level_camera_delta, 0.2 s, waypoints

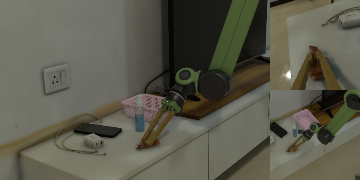R 19 543 1293, -59 64 -50, -65 0 76, 3. Camera 563, -1 27 96, 100 4 0

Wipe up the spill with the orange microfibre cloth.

R496501500500499500497
